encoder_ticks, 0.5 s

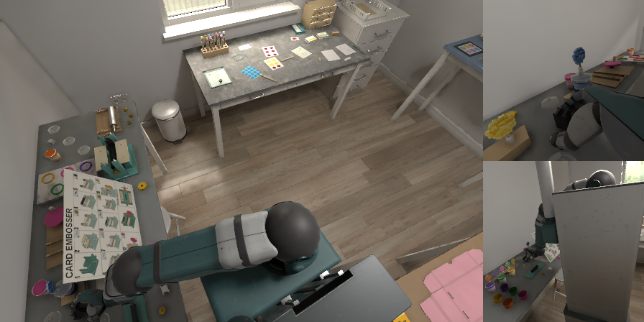R joints -73 99 61 -40 64, 229 668 883, -35 70 -63, 89 45 1, 52, tips 15 22 124, 21 89 126, 4 89 125. Torso joints 928. Base. Head -28 58. Camera 1 141 1865, 47 -25 -85, -47 -88 0
1221,3172,2746,1588,2776,52,15,22,124,21,89,126,4,89,125,928,0,0,2048,1730,2708

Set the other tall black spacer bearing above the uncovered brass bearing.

1221,3171,2747,1588,2775,30,15,24,124,24,69,126,6,67,125,928,0,0,2048,1730,2708
